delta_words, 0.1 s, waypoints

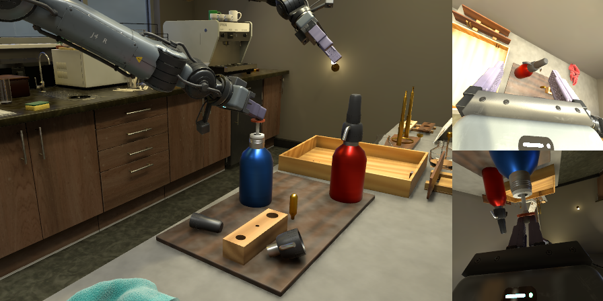R 77 184 923, 68 46 58, -65 1 76, 11. L 297 46 1117, 50 63 -60, -49 -37 -79, 94. Base. Camera 432, 0 29 96, 100 0 0

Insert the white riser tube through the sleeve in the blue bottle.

R down 30 tipaway 0 open 15 L right 0 B500500500
